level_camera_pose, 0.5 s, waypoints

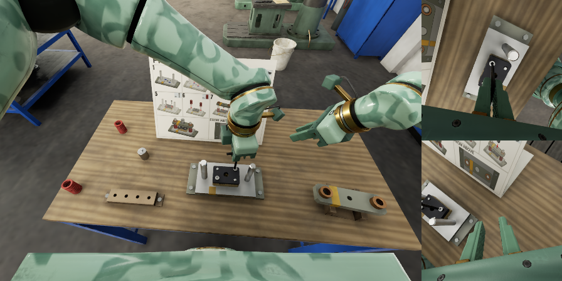R 243 369 291, -35 87 36, 71 -1 70, 24. L 69 403 242, -1 100 -1, 11 -1 -99, 5. Base. Head 0 54. Camera 552, 0 81 59, 100 0 0
R561592323465587536571499570024 L517601311499600499511499401005 B500500500 E500500

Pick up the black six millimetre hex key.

L506599303499600499559500419000
